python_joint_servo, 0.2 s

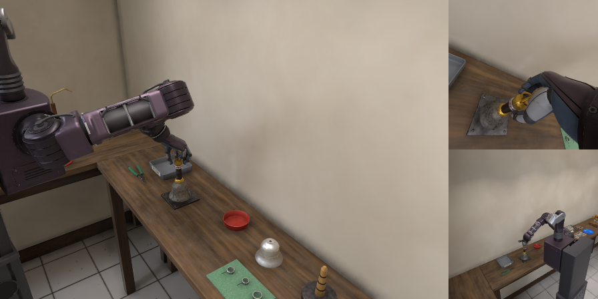R joints 105 21 -123 112 -119 79 -51, 495 -68 160, 0 1 -100, 86 -51 -1, 34, tips 13 16 104, 20 62 105, 5 62 105, -8 34 53, -18 33 48. Torso joints 697. Base. Camera -146 -967 768, 62 64 -46, 72 -69 1
arm.servo_j([1.839, 0.373, -2.154, 1.963, -2.083, 1.385, -0.893])
arm.gripper.move(0.034)
arm.move_thumb(0.013, 0.016, 0.104)
arm.move_index(0.020, 0.062, 0.105)
arm.move_middle(0.005, 0.062, 0.105)
arm.move_ring(-0.008, 0.034, 0.053)
arm.move_little(-0.018, 0.033, 0.048)
torso.move(0.697)
base.move(0.000, 0.000, 0.000)

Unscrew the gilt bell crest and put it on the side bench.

arm.servo_j([1.915, 0.168, -2.276, 1.766, -1.715, 1.425, -0.562])
arm.move_middle(0.006, 0.062, 0.105)
arm.move_ring(-0.008, 0.034, 0.054)
arm.move_little(-0.018, 0.033, 0.049)
